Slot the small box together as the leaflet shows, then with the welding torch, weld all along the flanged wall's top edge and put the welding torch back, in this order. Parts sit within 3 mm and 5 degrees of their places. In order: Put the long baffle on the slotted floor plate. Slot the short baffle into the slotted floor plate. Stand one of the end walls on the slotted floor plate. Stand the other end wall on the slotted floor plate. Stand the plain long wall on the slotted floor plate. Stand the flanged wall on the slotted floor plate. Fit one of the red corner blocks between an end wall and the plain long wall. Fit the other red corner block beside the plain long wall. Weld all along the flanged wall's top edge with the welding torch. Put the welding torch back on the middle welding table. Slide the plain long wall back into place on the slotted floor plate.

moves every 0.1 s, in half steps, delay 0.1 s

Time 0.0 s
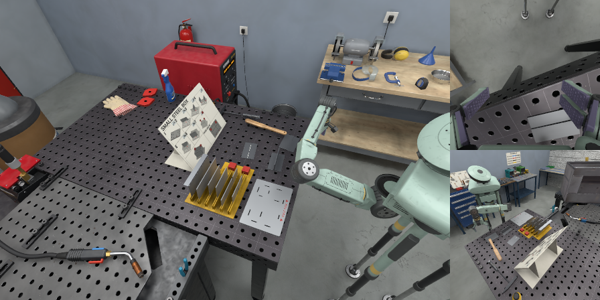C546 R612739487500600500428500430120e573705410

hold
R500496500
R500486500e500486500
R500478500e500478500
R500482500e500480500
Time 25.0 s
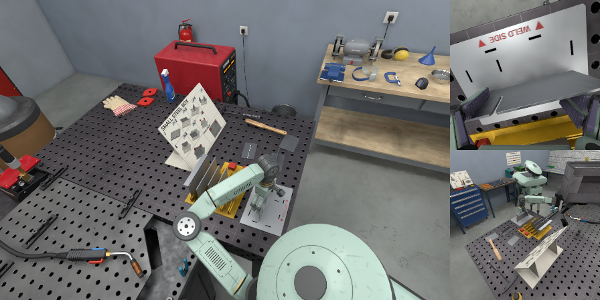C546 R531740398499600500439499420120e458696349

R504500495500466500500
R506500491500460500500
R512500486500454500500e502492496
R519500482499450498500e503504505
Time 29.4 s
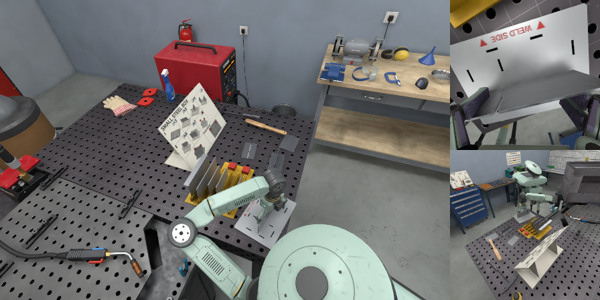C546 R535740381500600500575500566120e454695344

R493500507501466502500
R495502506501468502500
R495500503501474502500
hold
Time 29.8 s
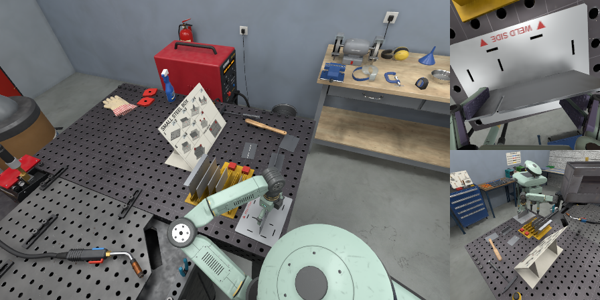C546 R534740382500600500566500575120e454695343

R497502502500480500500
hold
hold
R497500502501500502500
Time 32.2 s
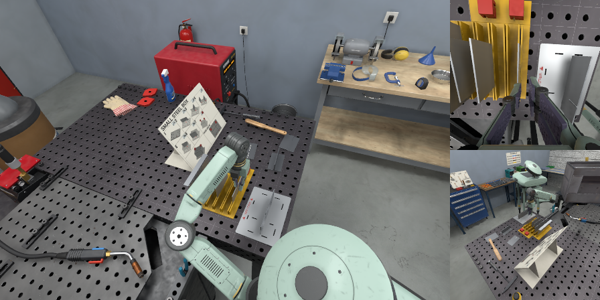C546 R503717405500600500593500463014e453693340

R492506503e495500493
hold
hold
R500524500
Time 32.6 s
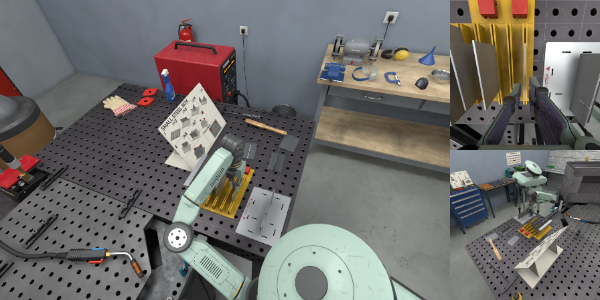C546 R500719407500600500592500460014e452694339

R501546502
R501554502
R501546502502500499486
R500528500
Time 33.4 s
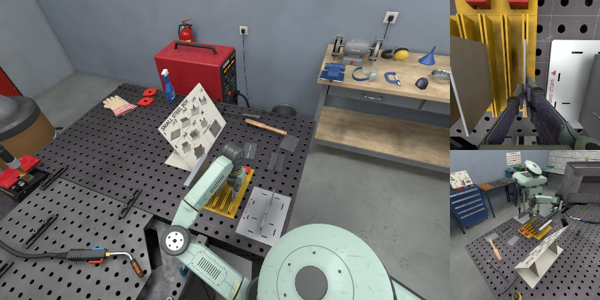C546 R500731407500600500592500460003e449700338

R500494500
R500468500
R502438499500502500500
R505408497501508502500
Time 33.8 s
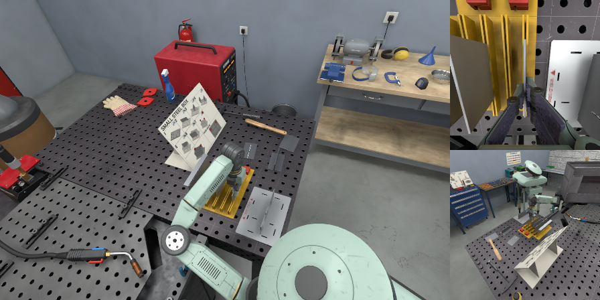C546 R500728407501600500592499460003e449698339

R509400491501516502500
R516420478500534500500
R526460467500552500500e508486497
R529486462500562500500e500492493
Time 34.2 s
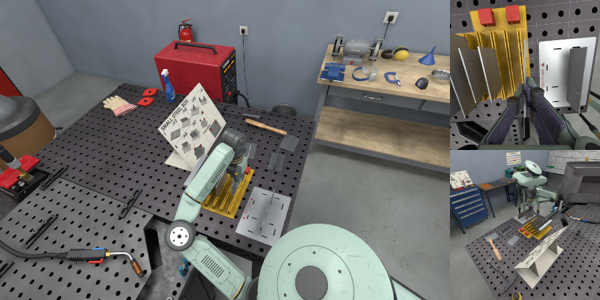C546 R502710405500600501585500448003e454690339

R530494459498562501500e496496491
R530496459498560501500e495500493
R531498461499562498500e497502495
R529498462499562498500e497502495
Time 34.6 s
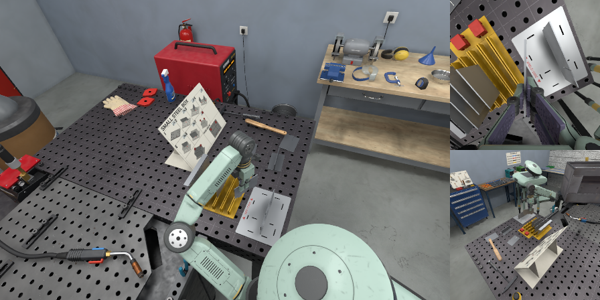C546 R508707396500600501553501415003e454689338

R529498462500562500500e498502497
R529498462500562500500e499500498
R529498462499560498500e500500500
R529498462497560500500e501500502
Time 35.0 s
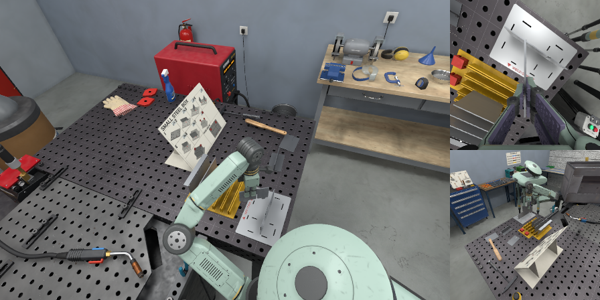C546 R515707388500600501509501400003e453689337

R528498463500558500500e502500503
R522498469500546500500e501502504
R516498478499536498500e501502504
R509498489497520500500e501500502
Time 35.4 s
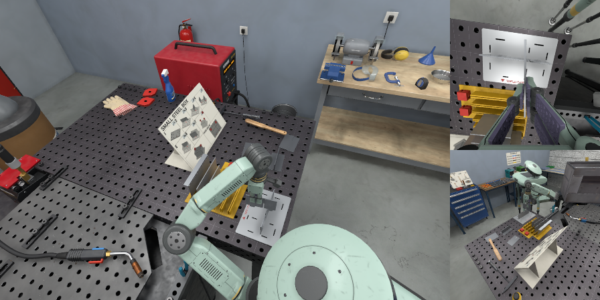C546 R521707380500600501468501405003e453689337

hold
R500498500500500500500
hold
R500502500
R502510499
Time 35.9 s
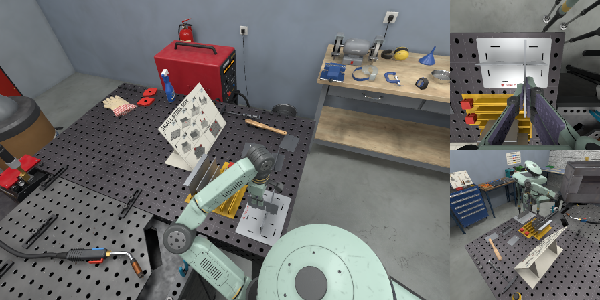C546 R522707379500600500460500409003e454689338

R502520499
R502526499500502500500
R502526499
R500532500
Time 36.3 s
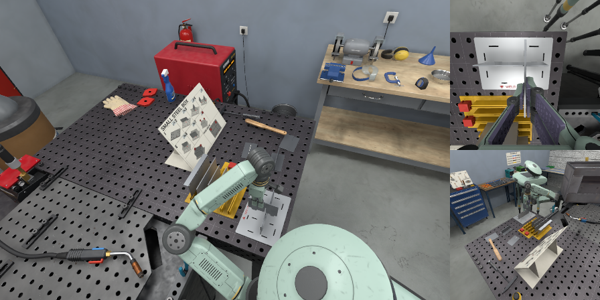C546 R522711378500600500459500409003e453691338

R500538500
R500544500
R500548500e487508485
R500546500e490492475
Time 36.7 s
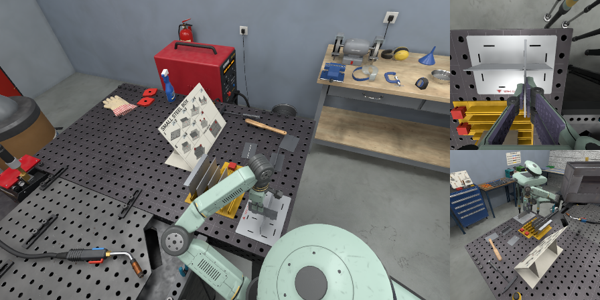C546 R522719378500600500459500409003e450695338

R500538500e490498483
R500528500e493506493
R500520500
R500516500
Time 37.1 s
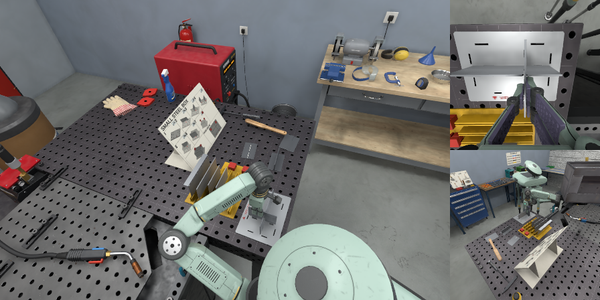C546 R522728379500600500459500409003e448695335

R499516498
R497514500500500500500
hold
hold
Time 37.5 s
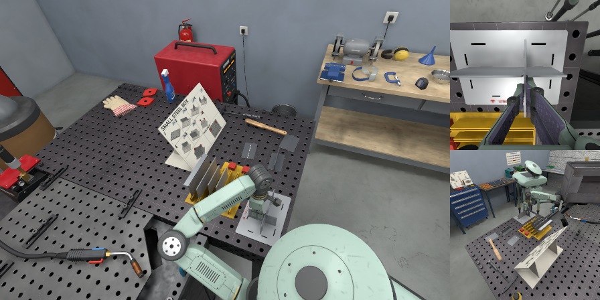C546 R522731378501600500459500409003e448697335

R500498500
hold
hold
hold
R500500500500500500510
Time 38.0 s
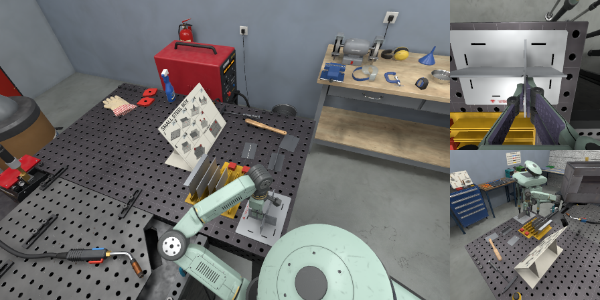C546 R522731378501600500459500409003e448697335

R500500500500500500508
hold
hold
R500490500
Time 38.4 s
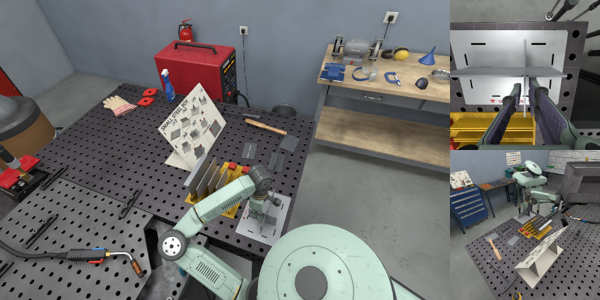C546 R522731378501600500459500409014e448697335

R497464500
R492442506500492500500
R477442524500474500500
R460454544500452500500
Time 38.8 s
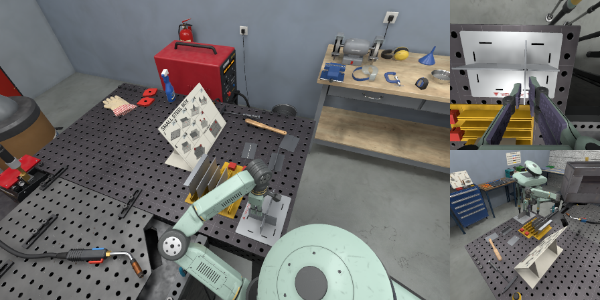C546 R521723380501600500464500407014e449694334

R445472561500434500500
R437482570500422500500
R430484574501416502500
R432484573501418502500e514480502
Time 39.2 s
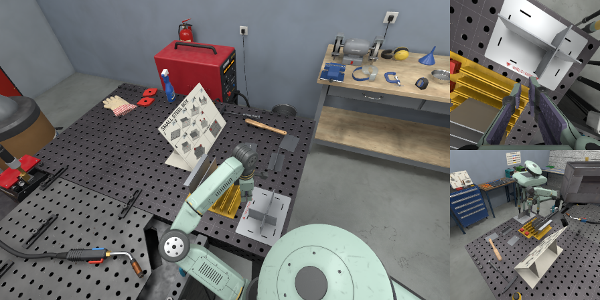C546 R509717393501600499514499401014e451687330

R433486575501418502500e512498521
R432488576501416502500
R432490573501418502500
R441488565501426502500e522492524
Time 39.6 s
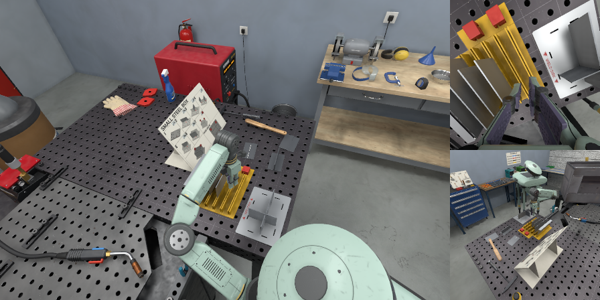C546 R494713409501600499569499428014e454684333

R452490554501440502500e513510532
R466494539501460502500e509512526
R486500518501482502500e504506509
R498500504e500502500
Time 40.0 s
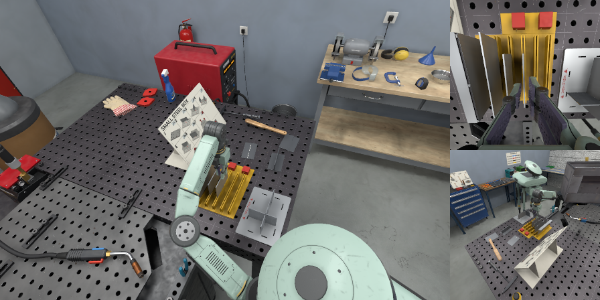C546 R484712419501600499591499459014e458684339

hold
R500500500501500502500
R500510500
R500530500
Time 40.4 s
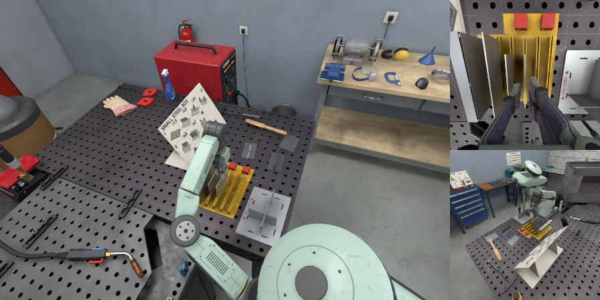C546 R484712419500600500592500460014e458684339

R500548500
R501552502
R500542500502500499486
R500522500
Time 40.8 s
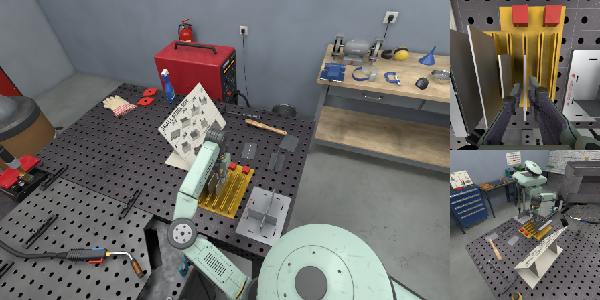C546 R485721419500600500592500460014e455688339

hold
hold
hold
hold
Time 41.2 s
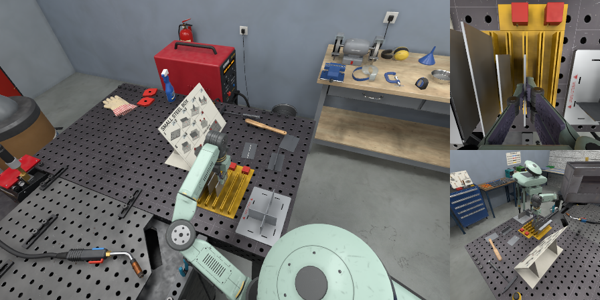C546 R484723419500600501592500460003e454689338

hold
hold
R500488500
R500460500
R508432497500502500500
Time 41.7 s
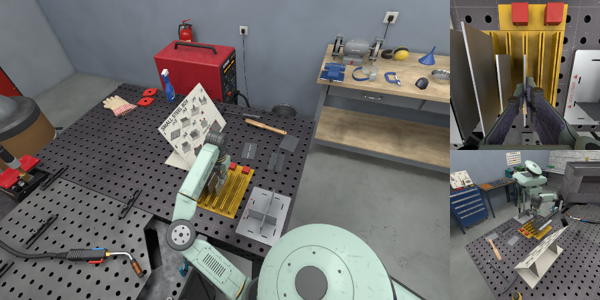C546 R484723419500600501592500460003e454689338

R528416487498508501500
R550426484498522501500
R571456486500542500500
R575486495500556500500
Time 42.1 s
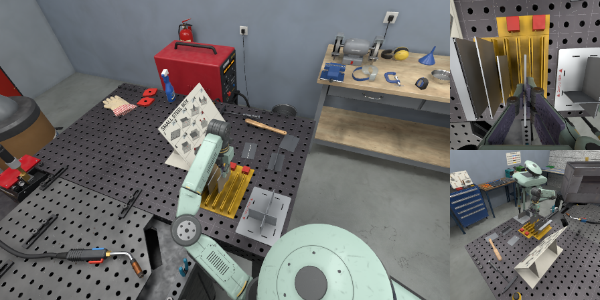C546 R490707417500600500588500453003e460682340

R570500504500562500500
R560500509500562500500
R556500509500562500500
R556502509500564500500
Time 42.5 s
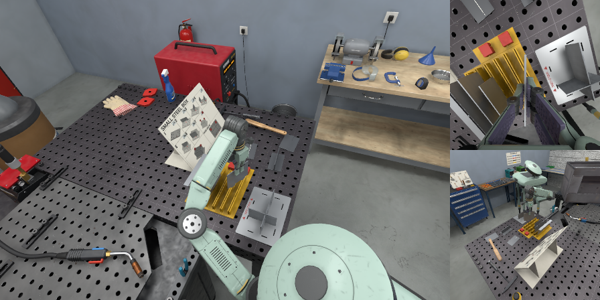C546 R505706417500600500560500420003e464683346

R557502511500564500500
R557500508499562498500
R562502505499560498500
R566508497502560499500
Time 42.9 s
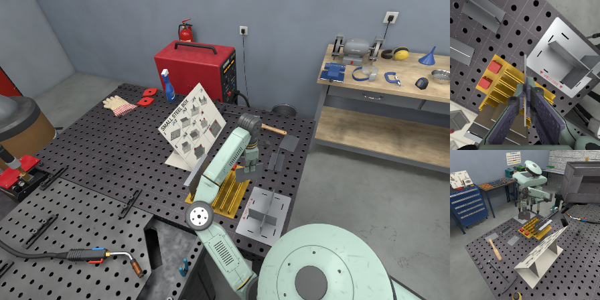C546 R517706419500600500515500401003e470686354

R579516480502560499500
R583524465500554500500
R576530455500542500500
R553530454500528500500
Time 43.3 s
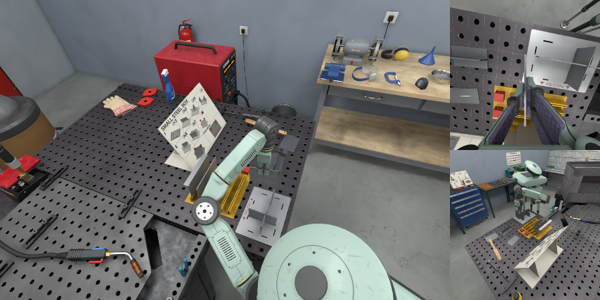C546 R534710416500600500472500404003e475689360

R521528460499514498500
R499528471
R494526485
R498520494
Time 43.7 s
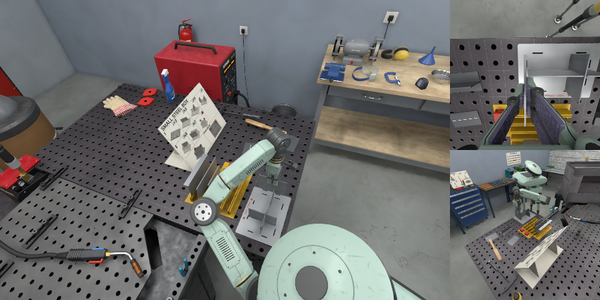C546 R540717408501600500459501409003e472692360

R500510500
hold
hold
hold
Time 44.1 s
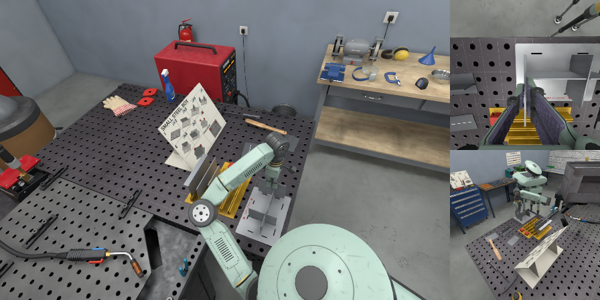C546 R540720407501600500459500409003e471694360

R500498500
R500502500
R500508500
R498508501
R498508501
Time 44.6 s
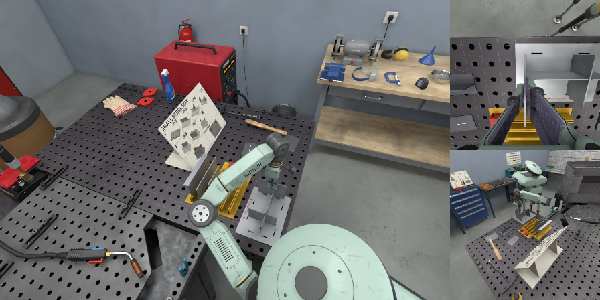C546 R540721407501600500459500409003e471694360

R499510498
R500514500
R500518500
R500520500
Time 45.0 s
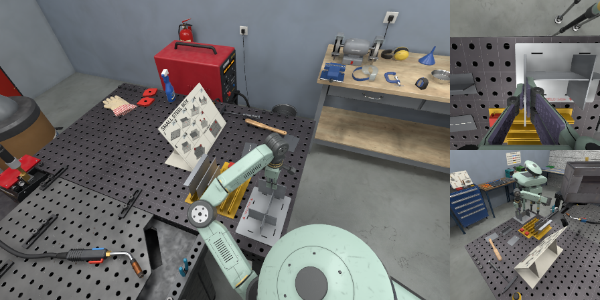C546 R540721407501600500459501409003e470695360

R501500502
hold
hold
R499500498
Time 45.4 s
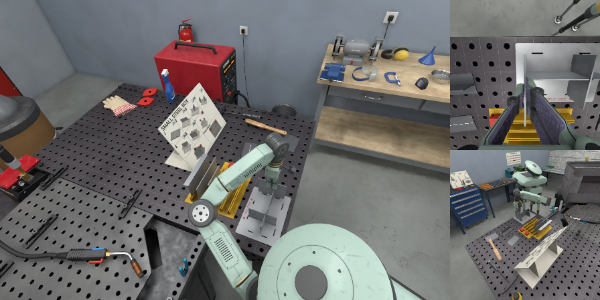C546 R540721407501600500459500409003e471694360

hold
hold
R500496500500500503500
R500494500
R501494502
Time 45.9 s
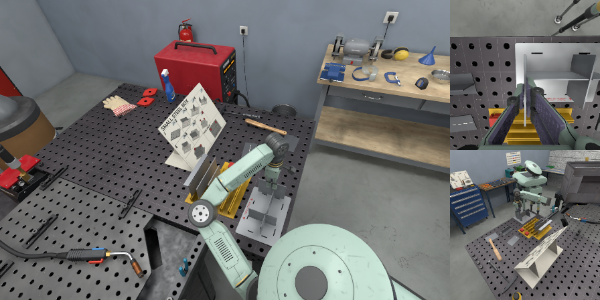C546 R540721407500600500459500409003e471694360

hold
hold
hold
R500500500
R500504500
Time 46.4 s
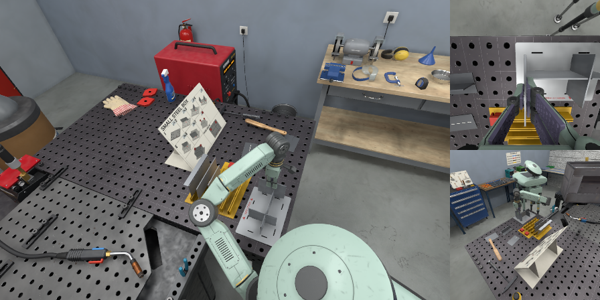C546 R540721407500600500459500409003e471694360

R500508500
R500510500
R500514500
R500520500
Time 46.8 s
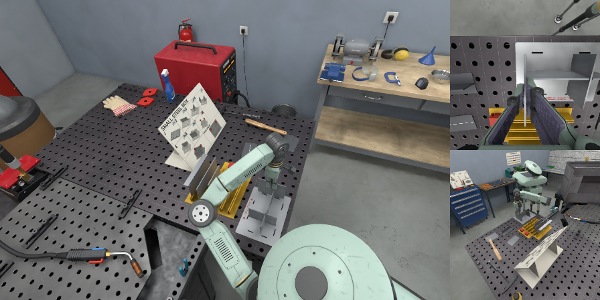C546 R540721407500600500460500409003e471694360

hold
R501500502
hold
hold
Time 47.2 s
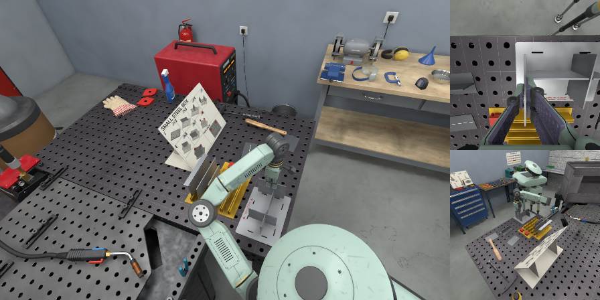C546 R540721408500600500459500409003e471694360

hold
hold
hold
R500496497
R499492496
